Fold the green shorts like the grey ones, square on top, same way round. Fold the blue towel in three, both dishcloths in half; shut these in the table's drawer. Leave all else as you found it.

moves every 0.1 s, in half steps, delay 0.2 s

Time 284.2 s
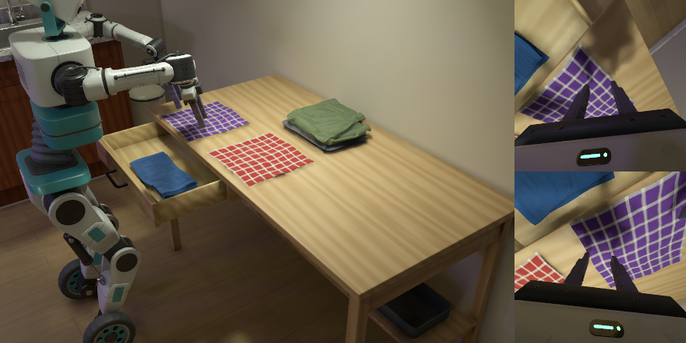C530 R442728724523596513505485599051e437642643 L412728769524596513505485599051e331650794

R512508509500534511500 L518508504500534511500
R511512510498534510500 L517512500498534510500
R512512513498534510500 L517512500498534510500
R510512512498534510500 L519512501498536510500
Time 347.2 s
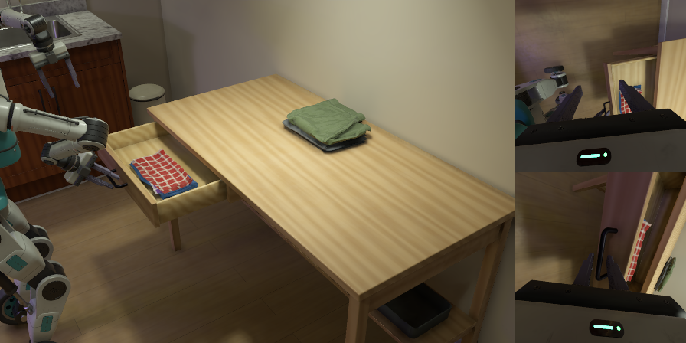C530 R359763671560570539559428537024e372678607 L310693725514599509583483553090e241631764

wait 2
R509500505
R517500511
R524500515
R533498521
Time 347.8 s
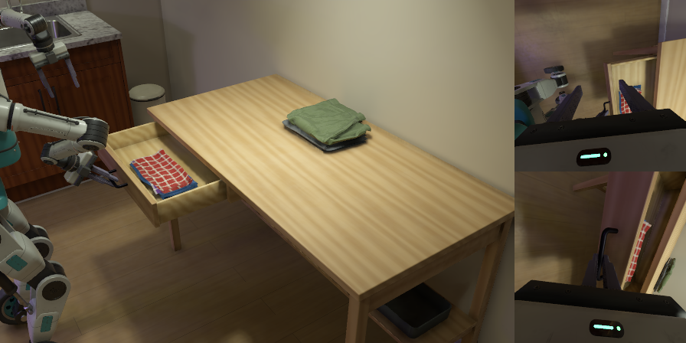C530 R359763671560570539558429538011e372678607 L310693725514599509583483553090e241631764

R542498526
R550498531
R555498535
R557498536e504484506
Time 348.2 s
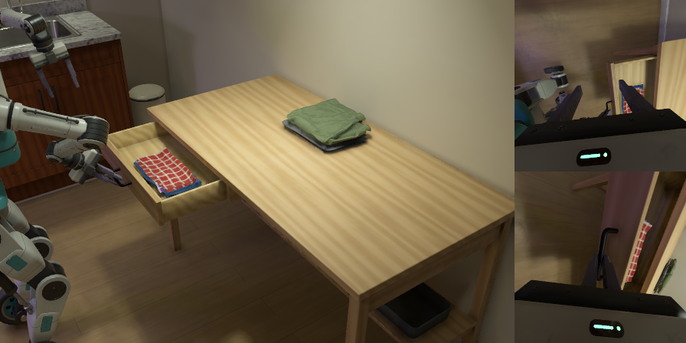C530 R364763674560570538559429539011e372676606 L310693725514599509583483553090e241631764

R555498535e504484508
R555498535e502490505
R556498533e502492505
R556498533e502490507
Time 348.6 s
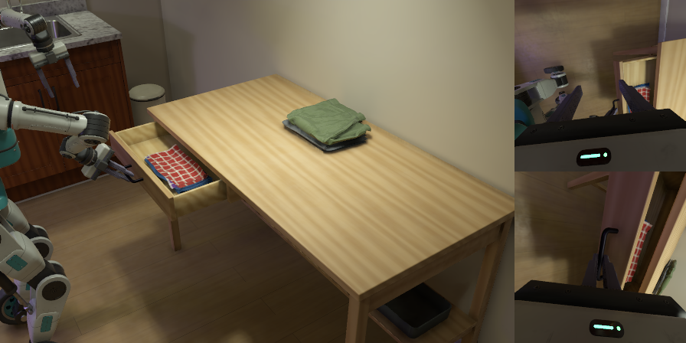C530 R373763680560571538559429539011e374673607 L310693725514598509583483553090e241631764

R556498533
R556498533
R556498533
R556498533
